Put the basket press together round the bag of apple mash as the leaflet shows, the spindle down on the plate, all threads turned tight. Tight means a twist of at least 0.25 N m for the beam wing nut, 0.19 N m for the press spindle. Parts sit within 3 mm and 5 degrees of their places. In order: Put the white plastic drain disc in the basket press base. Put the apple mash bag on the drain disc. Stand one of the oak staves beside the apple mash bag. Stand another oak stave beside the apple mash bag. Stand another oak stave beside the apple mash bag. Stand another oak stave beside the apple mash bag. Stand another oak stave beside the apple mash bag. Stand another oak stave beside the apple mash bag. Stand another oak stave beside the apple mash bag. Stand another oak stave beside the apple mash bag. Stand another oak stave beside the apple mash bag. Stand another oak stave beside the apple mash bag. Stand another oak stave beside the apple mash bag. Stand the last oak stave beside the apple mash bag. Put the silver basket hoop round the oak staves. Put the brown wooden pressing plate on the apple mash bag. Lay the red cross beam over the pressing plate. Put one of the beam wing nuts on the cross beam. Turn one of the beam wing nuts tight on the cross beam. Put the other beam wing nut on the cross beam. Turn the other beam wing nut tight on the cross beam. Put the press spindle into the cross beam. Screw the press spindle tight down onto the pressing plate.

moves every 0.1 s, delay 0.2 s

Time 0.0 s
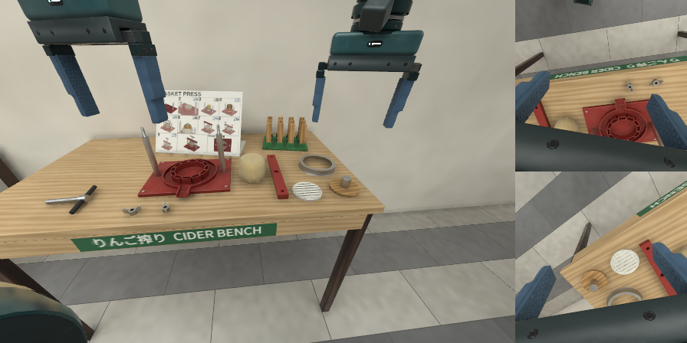C532 R548525332499600500404499527110e579484265 L459517314501600501404500527110e405483265 E516532

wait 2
L498499501501499499500
L496497503502497497500
L494496504502494495500
L491494505503492493500
L488492507504491491500
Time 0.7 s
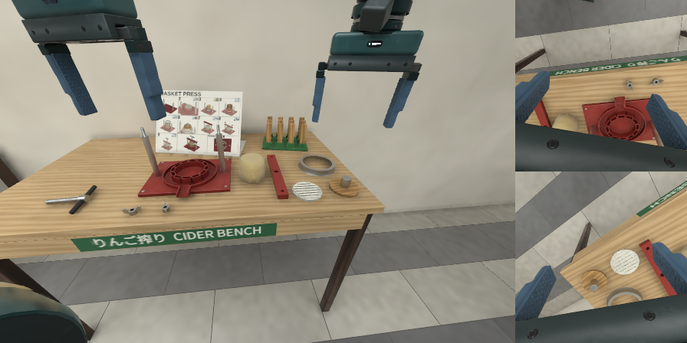C532 R548525332499600500404499527110e579484265 L457516315505600503403504523110e403484264 E516532

L486491508505489489500
L483490510505487486500e481517490
L481489511505486484500e479520489
L479489512505485483500e478524491
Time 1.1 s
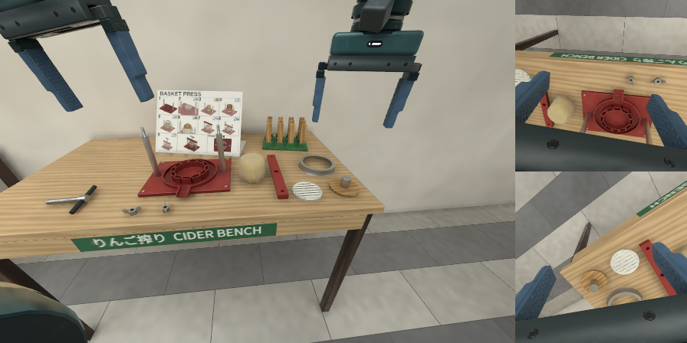C532 R548525332499600500404499527110e579484265 L451513318520597512402519507110e395490261 E516532

L477490514505484481500e477529493
L476490515504483478500e477534495
L476491516503483476500e479537498
L476492518502484475500e481540501
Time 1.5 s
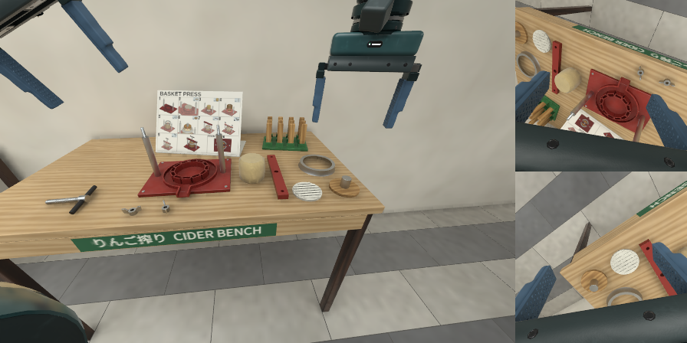C532 R548525332499600500404499527110e579484265 L442508324543587526413547487110e386503258 E516532

L478493521500485474500e483543505
L481494523499487472500e487543512
L486495525497489471500e491545517
L491495527495490470500e496545524
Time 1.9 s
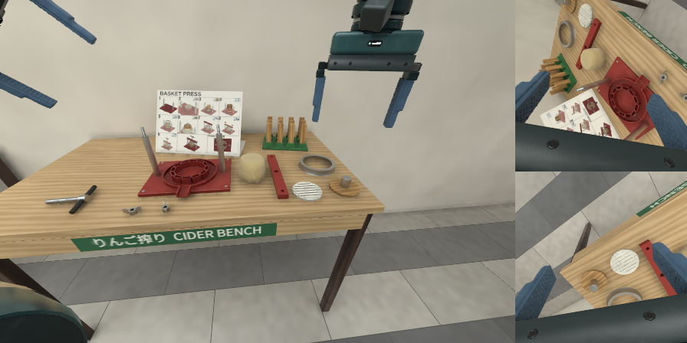C532 R548524332499600500404499527110e579484265 L432505333567564538443577471110e378521260 E516532

L499495529494493471500e501542529
L507493532493496471500e507539533
Re501498500 L516490533491498472500e514534539
L526486533489501474500e520528545
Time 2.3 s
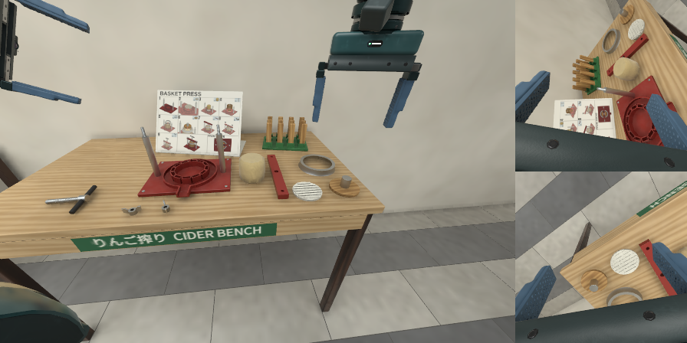C532 R548525332499600500404499527110e579484265 L432502345584533542485590459110e379540272 E516532

L539485531487504476500
L550487529483507478500
L560491526479510482500
L570495521475513486500
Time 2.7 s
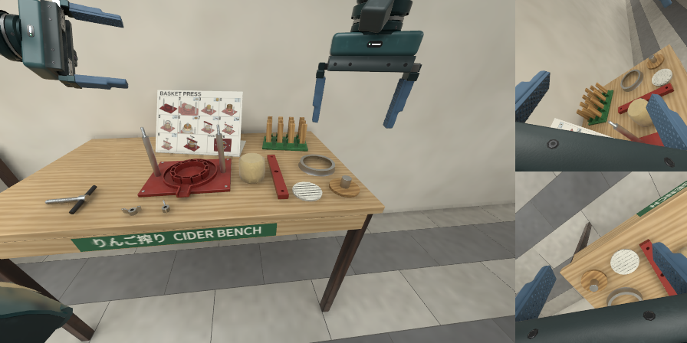C532 R548525332500600500404499527110e579484265 L448496359594509533513580441110e390549292 E516532

L578496514474514489500
L584495506474514493500
L588494498474513498500
L592499493473511503500
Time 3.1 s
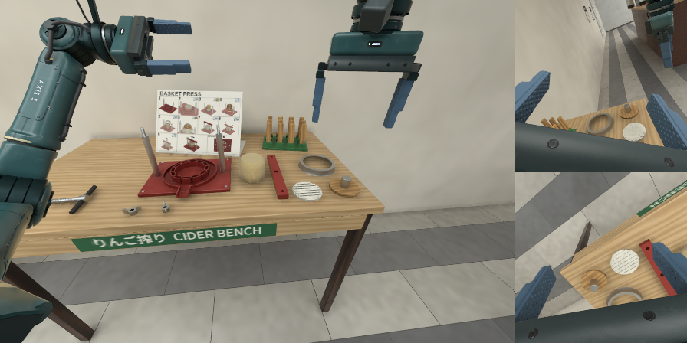C532 R548525332500600500404499527110e579484265 L481494365599501511509549414110e409549311 E516532

L592514494472507511500
L585533500472500518500
L571546506473493523500
L557553510476488526500
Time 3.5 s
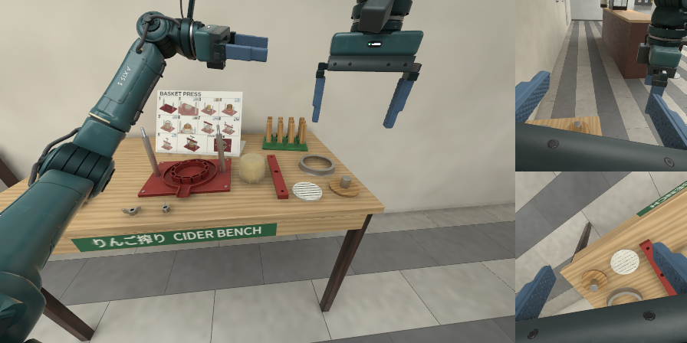C532 R548525332500600500404499527110e579484265 L525502363598522497496505400110e430541321 E516532

L545553511481485526500
L536551511485482524500
L526546512488481522500
L519540512491480520500
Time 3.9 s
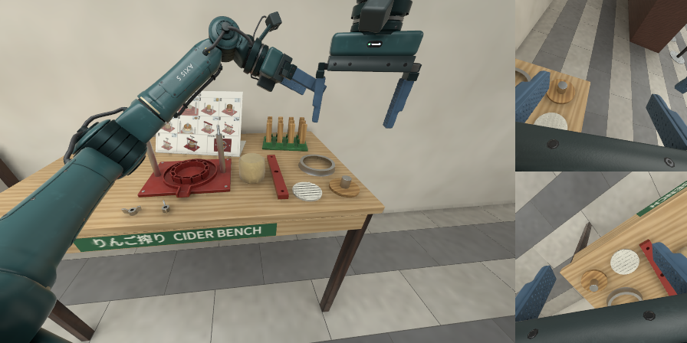C532 R548525332500600500404499527110e579484265 L544524367583555508522481404110e445532323 E516532

L514534513495480518500
L510528513498480516500
L506522512499481514500
L503517512501482511500
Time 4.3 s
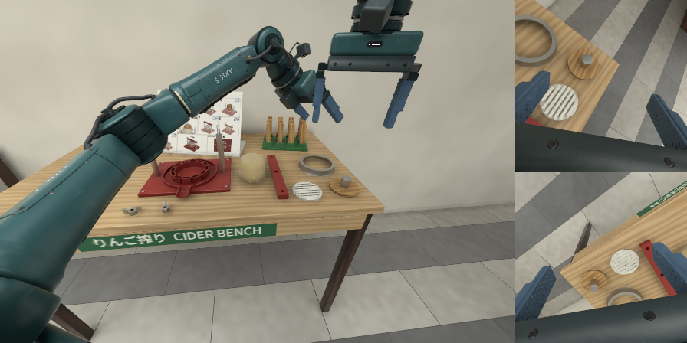C532 R548525332500600500404499527110e579484265 L549537372564573523549483415110e455526323 E516532

L501513511502484509500
L500509511503487508500
L500506509503489506500
L499504507503491504500
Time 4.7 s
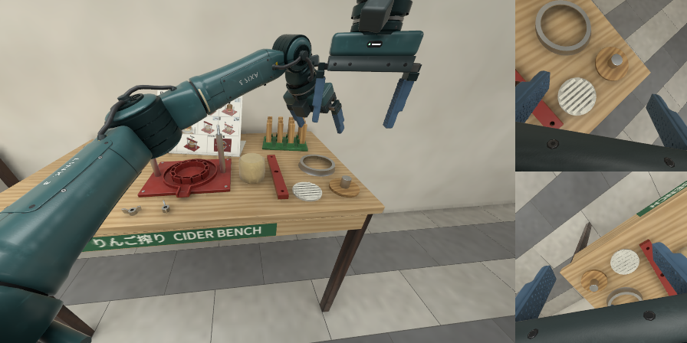C532 R548525332500600500404499527110e579484265 L550542377546581538570494429110e463522321 E516532

L498502505503493503500
L499501504502495502500
hold
hold
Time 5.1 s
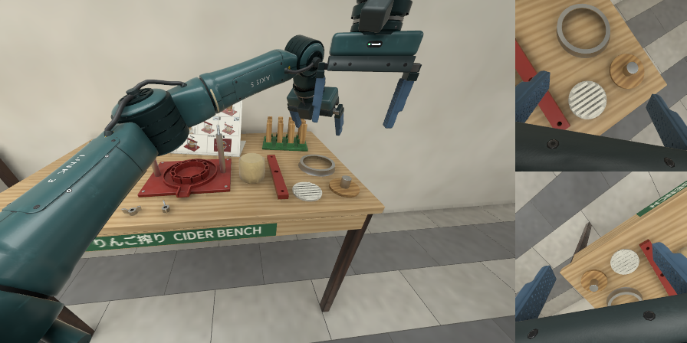C532 R548525332499600500404499527110e579484265 L550543379537581546578500437110e465521320 E516532

hold
R509503492500502500500 L499514500
R520506484500505500500 L499530500e492511505
R531508477500509500500 L500544500500500501500e491516505
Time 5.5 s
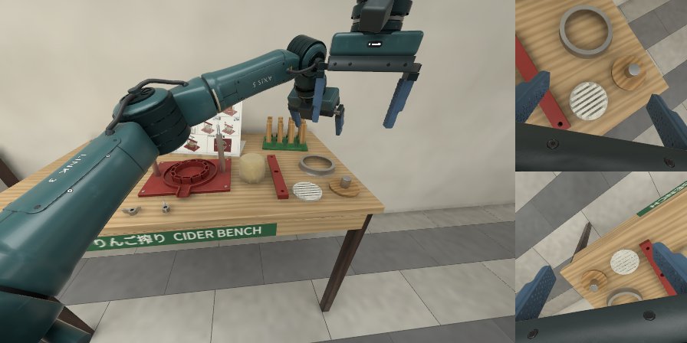C532 R549525331500600500404500528110e581484264 L550545380537581546578500437110e465522320 E516532

R537510472500513500500 L500551500
R539511469500515500500e542501470 L500555500
R539511468500516500500e544508472 L500555500500499500500
R538511469499517500500e542512472 L499554500
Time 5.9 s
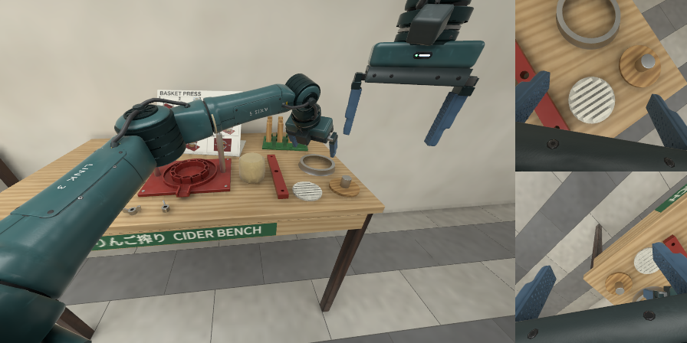C532 R564529319500600501411499545110e596482252 L550566380537581546578500437110e461530323 E516532

R538511470499517500500e540517473 L499551500
R538510470500517499500e537518471 L500541500
R539511469500517499500e535522471 L500529499
R539511469499517500500e531523469 L500514499
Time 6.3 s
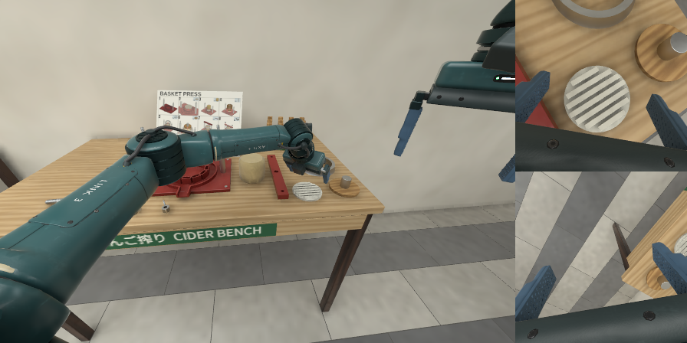C532 R580534306500600501425499566110e614489239 L550588380536581546578500438110e460540324 E516532

R539511469499517500500e529527470 L500504500
R538511469499515499500e527529470
R537511471500512500500
R530509477500509500500
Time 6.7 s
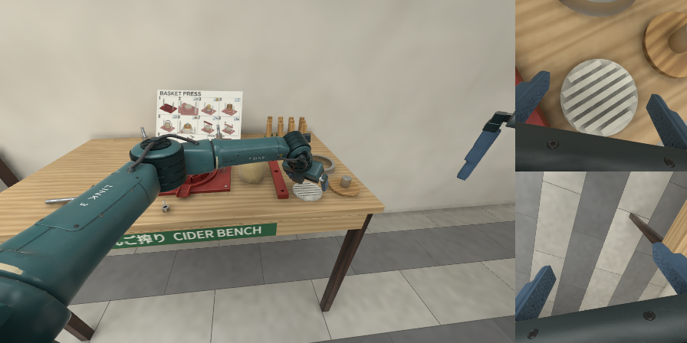C532 R597539293500600500443500582110e627500226 L549591379536581546578500438110e460542324 E516532

R521506484499506500500
R510502492
R503500497
R500500500500500499500
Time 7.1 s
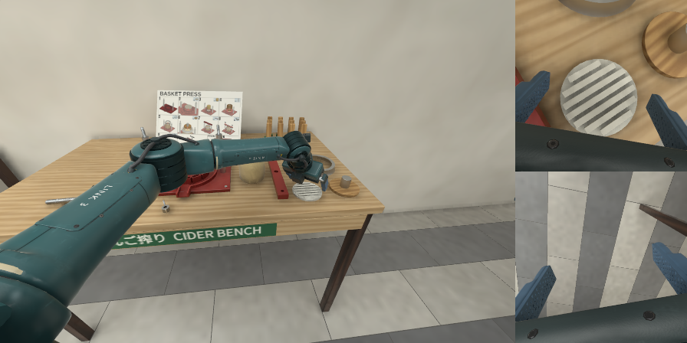C532 R606542285499600500451500587110e632508218 L550591379536581546578500438110e460542324 E516532

hold
L500501500
R500500500 L502507500
L504514500
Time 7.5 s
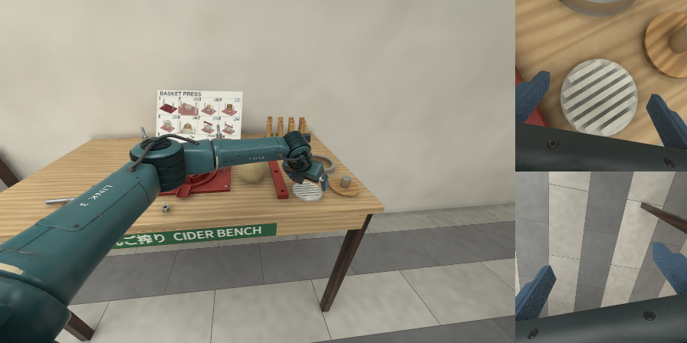C532 R607542285500600500451500587110e632508218 L550591379536581546578500438110e460542324 E516532

L503517500
L501515500
L500509500
hold
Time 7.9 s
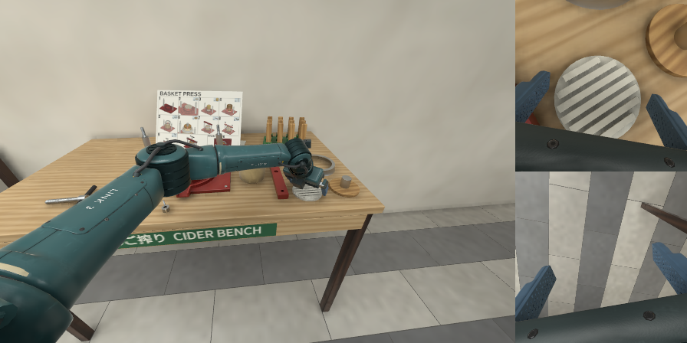C532 R607542285500600500451500587110e632508218 L551598379537581546578500438110e462545324 E516532

hold
L499500500500500500480
hold
L500500500
hold
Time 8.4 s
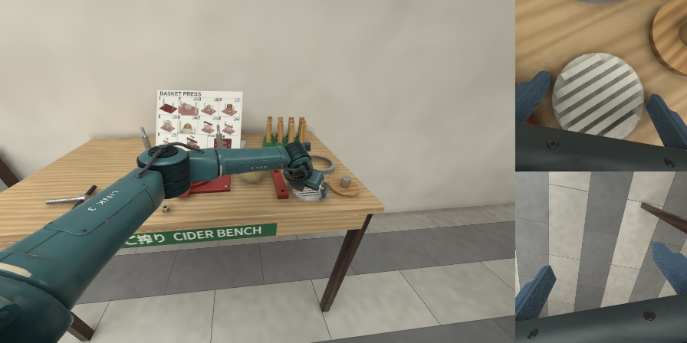C532 R607542285500600500451500587110e632508218 L551598379537581546578500438101e462545324 E516532

L500498499
L497488499
L492476497
L478473492499500501500
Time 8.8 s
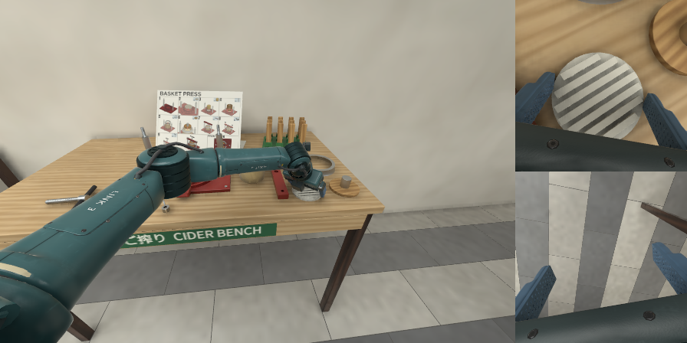C532 R607542285500600500451500587110e632508218 L550598379536581546578500438100e461544324 E516532

L464476486497500502500
L454482483497500502500
L451488481497500503500
L449494480496500503500
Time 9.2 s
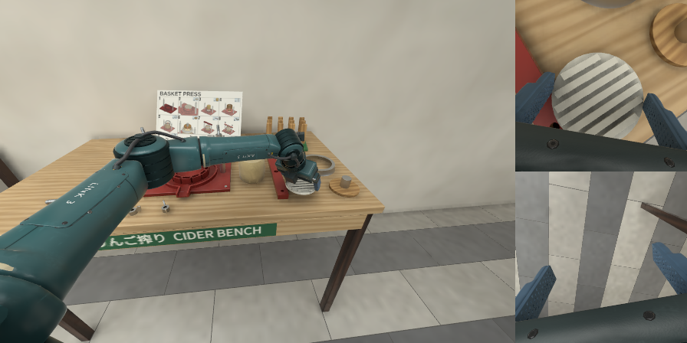C532 R607542285500600500451500587110e632508218 L539587375535582544578500438100e446538324 E516532

L449495481495500503500
L448496483495500504500
L448496485495500504500
L447496490494499504500e462493483
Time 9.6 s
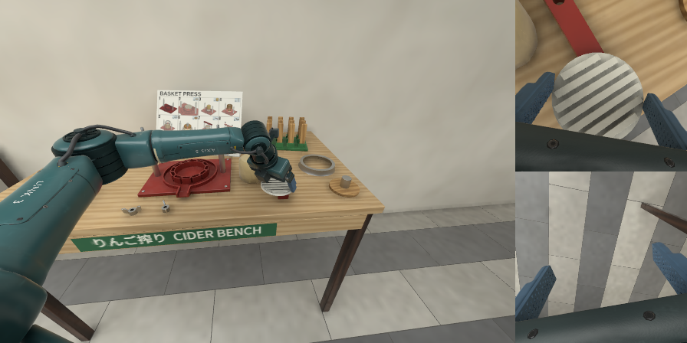C532 R607542285500600500451500587110e632508218 L514584366531587539578500438100e426536320 E516532

L447495496494499504500
L447495503495500504500
L447496509495500504500
L449496517495500504500
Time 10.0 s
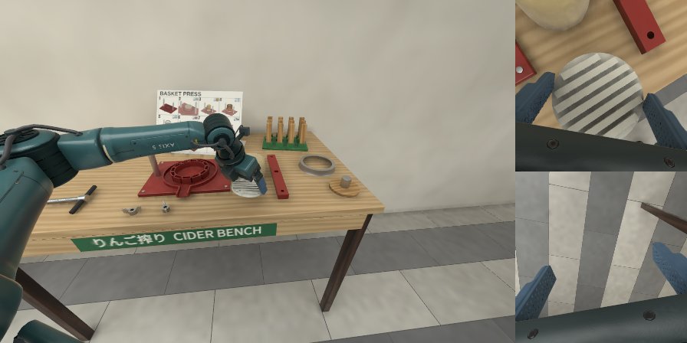C532 R607542285500600500451500587110e632508218 L492582364525591533579500438100e410535312 E516532

L452495523495500504500
L456495528495499504500
L460496532495499503500
L462496536496500503500
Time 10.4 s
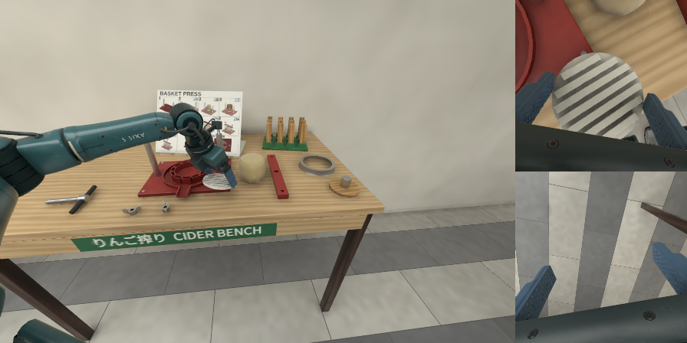C532 R607542285500600500451500587110e632508218 L473580372521594527579500439100e405535308 E516532

L464496537497500503500
L464497538497499503500
L465498538497499503500
L469501534498500503500
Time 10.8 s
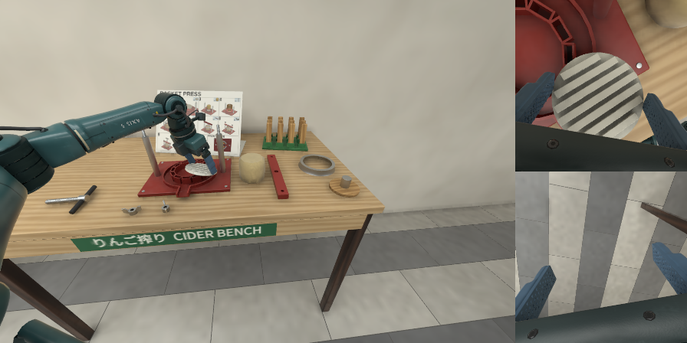C532 R607542285500600500451500587110e632508218 L454578390516597520580499439100e411535312 E516532

L473504530498500502500
L481509522
L490513512
L495512505
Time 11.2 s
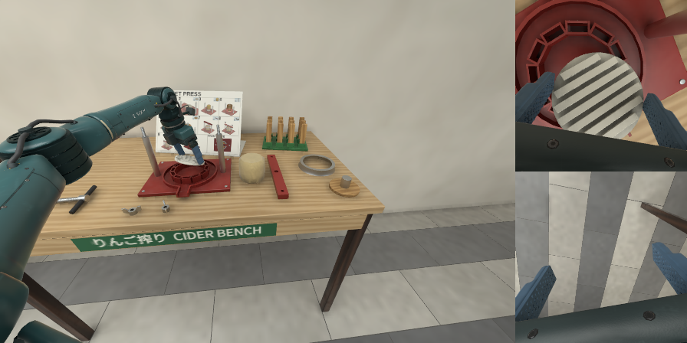C532 R607542285500600500451500587110e632508218 L443579401514598516580499440100e425535319 E516532

L498506502500500501500
hold
hold
hold
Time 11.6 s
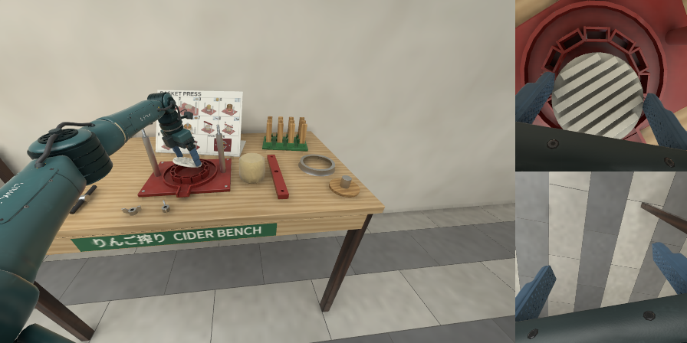C532 R607542285500600500451500587110e632508218 L441583404513598516580500440100e427536320 E516532

L500500501
L500502502499500501500
L501503503499501501500
L500504503499501501500
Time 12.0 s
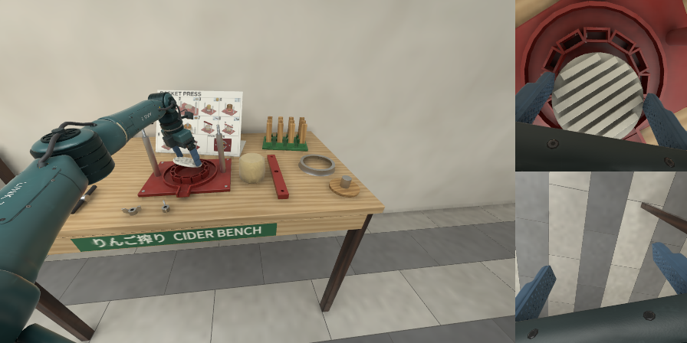C532 R607542285500600500451500587110e632508218 L441583404512598516580500440100e429536321 E516532

L500504501
L500505500
L499505500
L500505501
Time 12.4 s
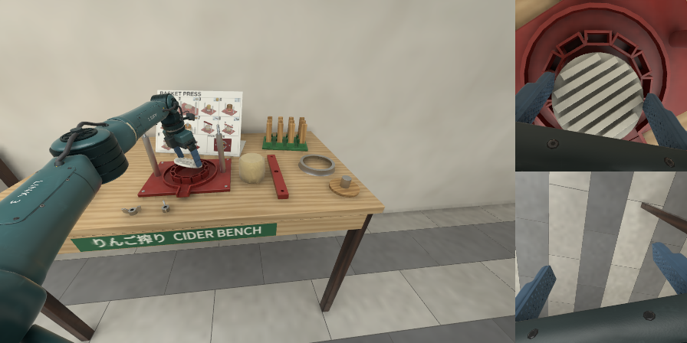C532 R607542285500600500451500587110e632508218 L442585405511598515579500439100e432537322 E516532

L500505500
L500504500
L499504500
L501504500
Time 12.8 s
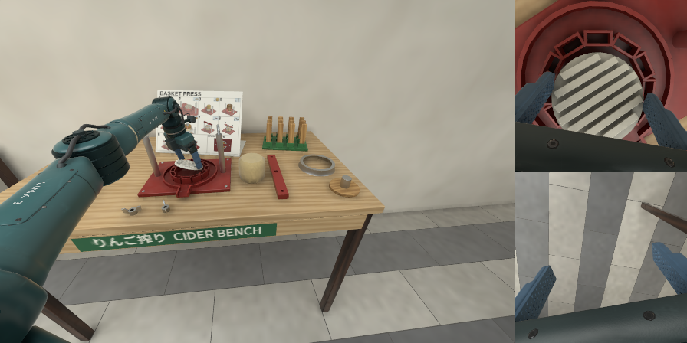C532 R607542285500600500451500587110e632508218 L442587405511598515579500439100e432538322 E516532

L500505500
L500505500
L500505500
L500505500
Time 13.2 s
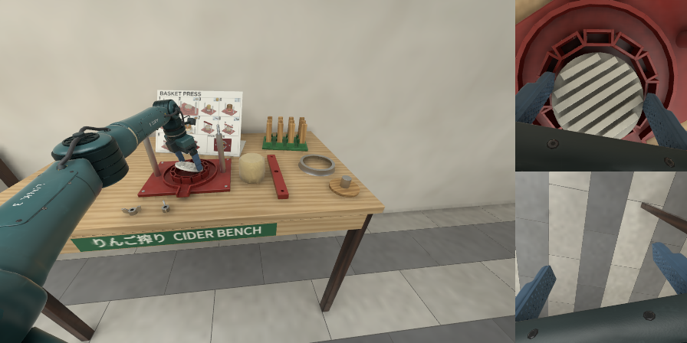C532 R607542285500600500451500587110e632508218 L441590405511598515579500439100e432539322 E516532

hold
L500500500
hold
hold
